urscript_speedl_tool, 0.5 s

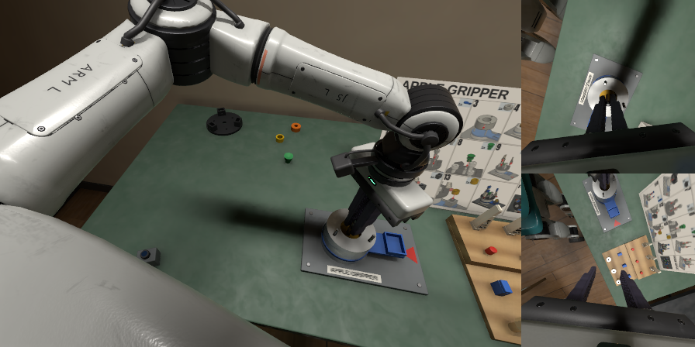R 442 203 72, 0 100 -1, 68 1 74, 57. L 191 418 224, 0 100 0, -32 0 95, 11. Base. Camera 511, 0 76 66, 100 0 0

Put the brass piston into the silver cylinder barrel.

speedl(in_tool([0.000, 0.000, 0.000, 0.00, 0.00, 0.00]), a=5) # right
rq_move(141) # right
speedl(in_tool([0.000, 0.000, 0.002, 0.00, 0.00, 0.00]), a=5) # left
rq_move(153) # left
set_base([0.000, 0.000, 0.000])
